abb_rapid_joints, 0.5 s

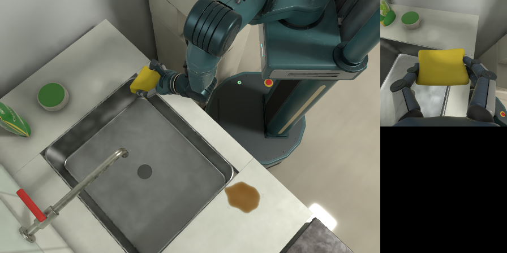R joints -15 -42 56 127 82 -52 95, 483 150 943, 69 -37 -62, -48 -88 -1, 73, tips 0 -47 122, 10 39 123, -10 41 123. Torso joints 791. Camera 363 597 1849, -1 -31 -95, -100 -1 1
MoveAbsJ [-14.9,-41.6,56.0,127.2,82.3,-52.0,94.6], vmax, fine, tool0;
g_MoveTo 73.0;
Set_thumb [0.0,-47.4,121.8];
Set_index [9.7,39.3,122.9];
Set_middle [-9.7,40.8,123.4];
Set_torso [791.3];

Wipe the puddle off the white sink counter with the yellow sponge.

MoveAbsJ [-28.1,-61.8,55.2,138.2,82.6,-51.7,107.4], vmax, fine, tool0;
g_MoveTo 57.7;
Set_thumb [0.0,-42.8,122.3];
Set_index [9.7,36.6,122.7];
Set_middle [-9.7,37.0,123.5];
Set_torso [788.9];
